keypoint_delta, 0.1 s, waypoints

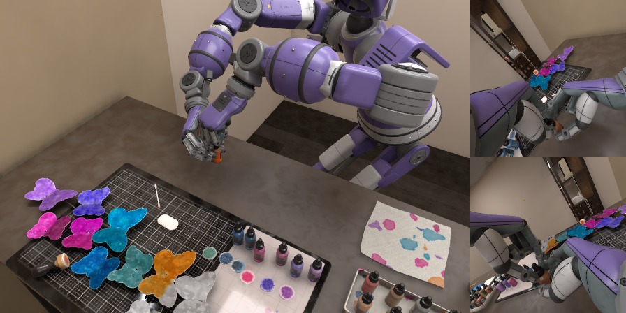R -50 556 620, 67 39 -63, -69 0 -73, 18, tips 15 30 124, 24 63 125, 6 64 125, -10 43 56. L -47 525 618, 0 100 3, 81 -2 58, 3, tips 15 -34 124, 16 -61 125, 6 -44 64, -10 -42 57. Camera 659, 0 68 73, 100 0 0

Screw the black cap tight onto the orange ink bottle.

R501500501489500487507500508t503525490i498488496m500489495r500499500 L500500500499500485500500517t502484494i502515494m500500499r500500500
